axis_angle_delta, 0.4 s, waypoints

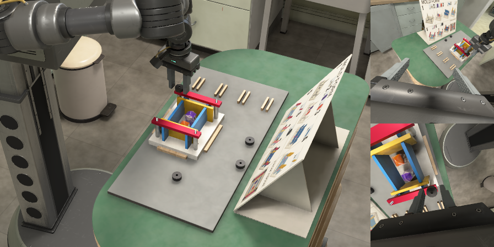R 414 -4 105, 0 0 -100, -96 27 0, 38. L 510 370 295, 43 -68 -59, -85 -53 0, 110. Base. Camera 821 -1314 1246, -21 70 -68, 96 28 -1

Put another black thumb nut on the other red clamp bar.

right position: 0.1 -0.1 0.9; rotation: -0.03 0.01 -1.00 0.4
left position: 0.0 -0.1 0.0
base: 0.1 0.0 0.0
